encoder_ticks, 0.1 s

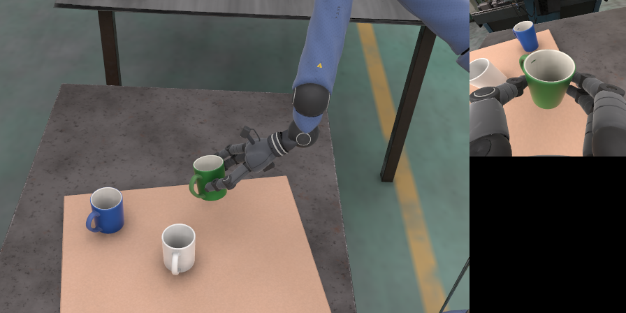R joints -14 120 -17 129 -36 -50 -90, 631 -716 117, 61 -54 -58, -75 -63 -20, 69, tips 0 -45 176, 15 47 178, -15 47 178. Torso joints 691. Camera 1441 129 1271, -53 -51 -68, -72 69 4
1891,3412,1850,3515,1639,1479,1026,69,0,-45,176,15,47,178,-15,47,178,691

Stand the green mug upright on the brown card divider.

1839,3399,1867,3508,1717,1402,892,55,0,-14,168,15,22,174,-15,19,173,690
